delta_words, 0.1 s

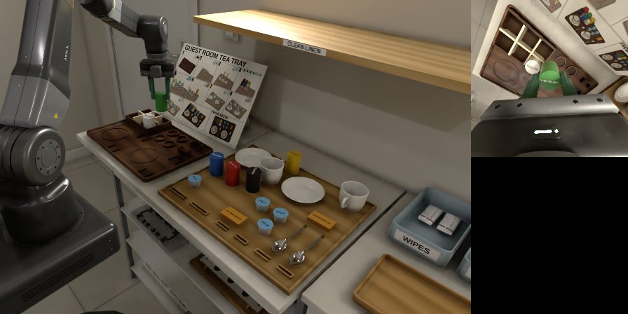R -243 447 1124, 1 100 -1, 100 -1 -4, 41. Base. Camera 1459, 2 52 85, 100 -4 0

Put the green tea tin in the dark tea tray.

R left 31 down 11 away 42 tipleft 1 close 10 B500500500
